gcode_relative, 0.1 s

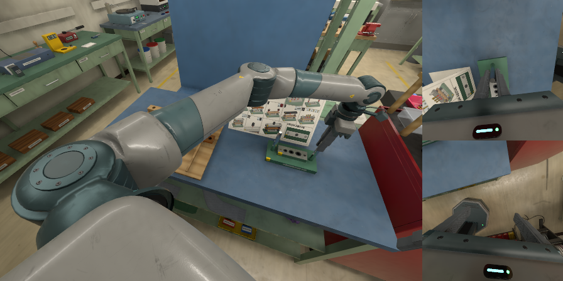R 439 -284 232, 0 0 -100, 0 -100 0, 128. L 737 0 120, 0 0 -100, -92 -38 0, 18. Base. Head 42 48. Camera 115 50 643, 49 45 -75, 67 -74 0

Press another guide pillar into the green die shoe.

T2 G91 G1 X0.2 Y0.4 Z-3.4 A0.0 B0.0 C0.0 S0.0
